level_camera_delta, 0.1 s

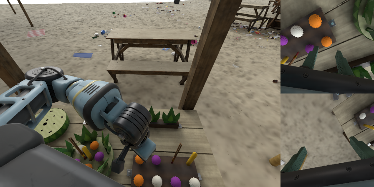R 398 233 20, 0 100 0, -92 0 38, 110. L -5 448 184, 6 99 8, -74 -1 67, 44. Base. Head 23 42. Camera 569, 0 67 74, 100 0 0

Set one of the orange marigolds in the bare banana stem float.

R500500500 L502510499500500499500 B500500500
